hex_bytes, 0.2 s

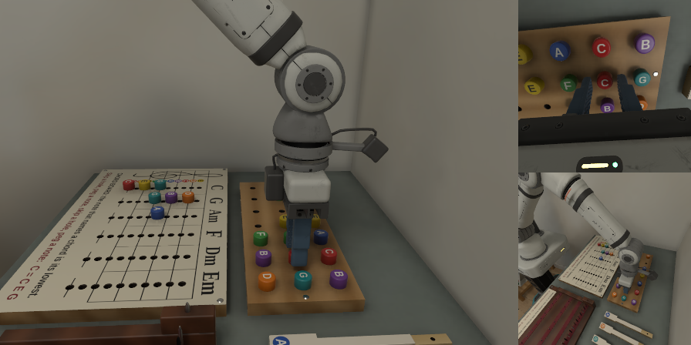R 56 282 439, 0 100 0, 7 0 -100, 34. Camera 305, 1 37 93, 100 -2 0

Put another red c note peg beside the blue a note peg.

7FE800844800800800B1D
